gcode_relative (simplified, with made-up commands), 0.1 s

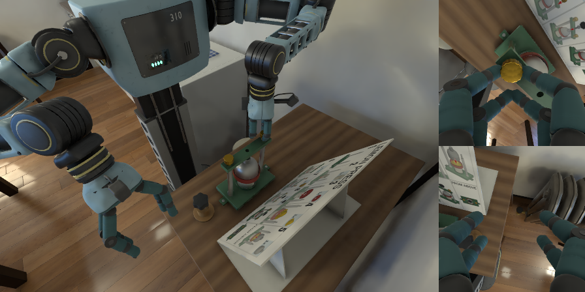R 445 -277 260, 49 10 -86, 20 -98 0, 69, tips 19 -43 131, 19 42 131, -19 43 131, -19 -42 131. L 379 91 202, 0 0 -100, 72 -69 0, 19, tips 18 17 130, 19 -18 130, -19 -4 130, -19 5 130. Base. Camera 655 -251 620, -56 40 -73, 64 76 -7

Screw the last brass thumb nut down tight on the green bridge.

T1 G91 G1 X0.0 Y0.0 Z0.0 A0.0 B0.0 C0.0 S69.3
T2 G91 G1 X-1.0 Y1.9 Z0.0 A-0.1 B0.1 C-7.3 S4.3
